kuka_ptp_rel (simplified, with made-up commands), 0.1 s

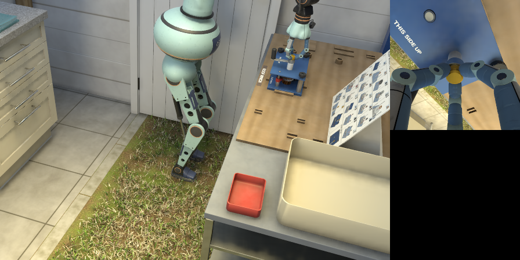R joints 31 34 89 3 53 27, 466 -286 993, -2 0 -100, 49 -87 -1, 15, tips 0 -15 145, 13 7 145, -14 8 146. Torso joints 310. Base. Camera 460 -1946 1755, -18 79 -59, 96 27 8

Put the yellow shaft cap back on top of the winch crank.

GRIP(11.6)
